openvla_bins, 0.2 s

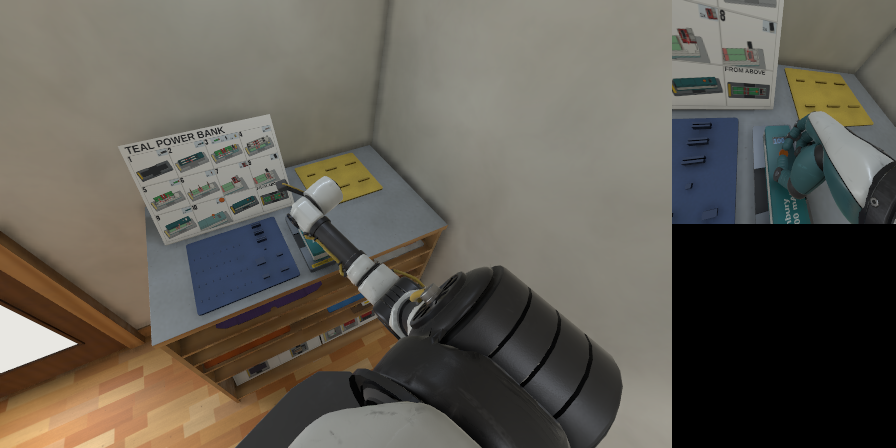R -98 -13 868, -33 67 67, 7 -69 72, 1, tips 17 34 107, 19 57 107, 6 44 65, -10 42 58, -22 41 52. Base. Head -46 48. Camera 1523, 1 -66 -75

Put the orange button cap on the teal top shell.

128 130 130 127 125 129 0 128 128 128 128 128 128 128 128 128 128 128 128 128 128 128 128 128 128 128 128
